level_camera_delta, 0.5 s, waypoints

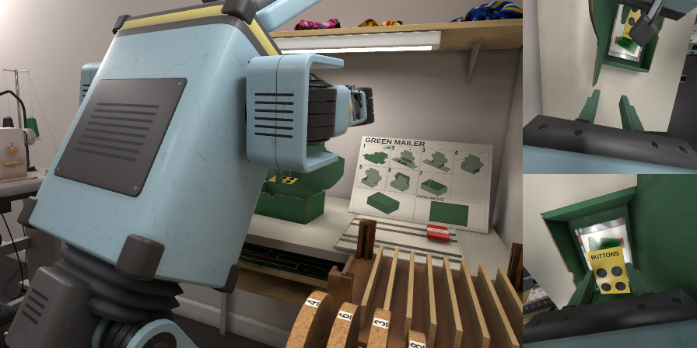R 85 218 1163, 0 100 0, 52 0 86, 54. L -52 107 1288, 16 98 -11, -53 -1 -85, 35. Base. Camera 335, 1 17 98, 100 -5 0

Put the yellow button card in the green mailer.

R463505528501500500498 L500500500 B500500500
